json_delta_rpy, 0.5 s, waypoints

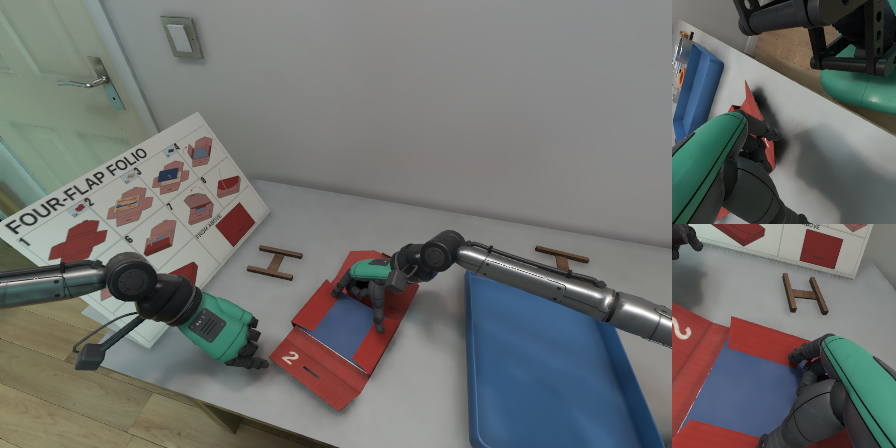R 441 -10 785, -29 18 -94, 61 79 -4, 71, tips 17 -11 123, 15 106 123, 6 44 74, -10 40 66, -19 35 61. L 344 193 811, 36 -3 -93, 48 86 16, 67, tips 15 9 124, 15 -103 125, 6 -43 74, -10 -40 66, -19 -34 61. Base. Head 4 38. Camera 132 6 1317, 72 6 -70, 7 -100 -1

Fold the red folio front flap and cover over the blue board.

{"right": {"position": {"x": -1.0, "y": -0.5, "z": -4.0}, "rotation": {"roll": -0.3, "pitch": 0.4, "yaw": -0.1}, "grip": 0.72, "thumb": {"thumb_x": -0.1, "thumb_y": 0.5, "thumb_z": 0.6}, "index": {"index_x": -0.9, "index_y": -1.8, "index_z": -0.1}, "middle": {"middle_x": 0.0, "middle_y": 0.0, "middle_z": 0.1}, "ring": {"ring_x": -0.1, "ring_y": 0.1, "ring_z": 0.0}, "little": {"little_x": 0.6, "little_y": 0.0, "little_z": 0.0}}, "left": {"position": {"x": 45.1, "y": -27.0, "z": -6.3}, "rotation": {"roll": 0.1, "pitch": -4.1, "yaw": -7.2}, "thumb": {"thumb_x": -0.2, "thumb_y": -0.3, "thumb_z": 0.0}, "index": {"index_x": -0.1, "index_y": -0.2, "index_z": -0.1}, "middle": {"middle_x": 0.0, "middle_y": 0.0, "middle_z": 0.1}, "ring": {"ring_x": -0.1, "ring_y": 0.1, "ring_z": -0.7}, "little": {"little_x": 0.4, "little_y": 0.0, "little_z": 0.1}}, "base": {"forward": -0.1, "left": -0.1, "turn_left": 0.0}}
